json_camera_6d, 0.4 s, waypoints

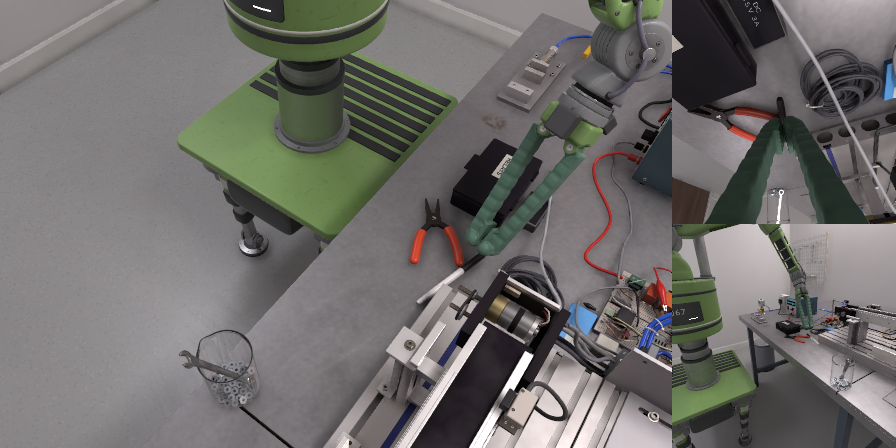R 227 22 851, -45 77 44, 62 63 -47, 0. Camera 1534, 1 -60 -80
{"arm": {"position": [0.227, 0.022, 0.851], "rotation": [0.640, -0.061, 0.766, 0.619, 0.631, -0.467], "gripper": 0.000}}

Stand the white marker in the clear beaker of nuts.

{"arm": {"position": [0.227, 0.039, 0.874], "rotation": [0.678, -0.123, 0.725, 0.618, 0.630, -0.470], "gripper": 0.014}}
